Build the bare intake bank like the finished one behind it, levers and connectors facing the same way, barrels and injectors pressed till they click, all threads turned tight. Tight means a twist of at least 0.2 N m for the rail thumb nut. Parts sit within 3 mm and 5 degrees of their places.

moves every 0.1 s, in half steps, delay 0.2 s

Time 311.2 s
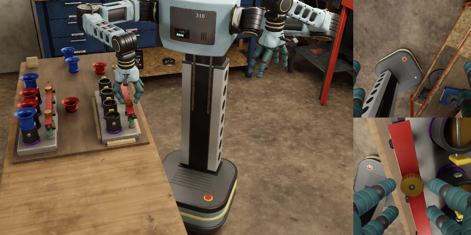C532 R455671567498600506404500472034t519475631i519525631m481525631r481476631e414616628 L577634556500600500423500436112t519566631i519434631m481434631r481566631e632612598

R486498487500350500500
R487498483500350500500
R494500482500348500500
R495500483500356500500t500505500i500495500m500494500r500505500
R499500487500390502500t500511500i500489500m500488500r500511500
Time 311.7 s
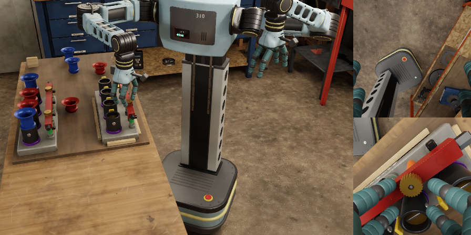C532 R452671563493600501492500400034t519475631i519525631m481525631r481476631e414616628 L577634556500600500423500436112t519566631i519434631m481434631r481566631e632612598

R499500494498432502500t500511500i500489500m500488500r500512500
R500500498t500503500i500497500m500498500r500502500
Rt500505498i500493497m500493497r500507497
R498502500500498500500t500513493i500479490m500482490r500518490
Rt500521489i500469482m500471482r500529482
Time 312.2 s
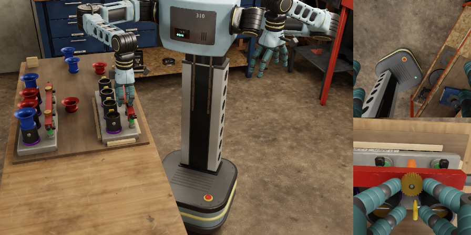C532 R452671562493600497532500405021t519481631i519518631m481515631r481485631e414616627 L577634557500600500423500436112t519566631i519434631m481434631r481566631e632612598

R500500502i500471484m500476485r500523486
Rt500522490i500469483m500480488r500520488
R499498506500526500500r500519489
R498498512500574498500
R500498518500618498500
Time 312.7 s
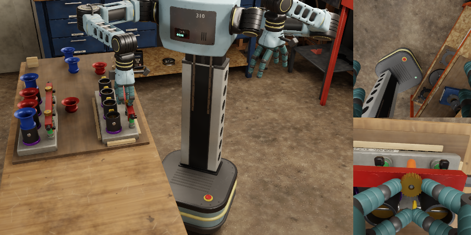C532 R452671562493600498525500403018t519483630i519516630m481505626r481495626e414616627 L577634556500600500423500436112t519566631i519434631m481434631r481566631e632612597

R503498523500642500500e500492502
R508498522500650500500
R512498521500652500500
R515498517500652500500
R519498514500652500500
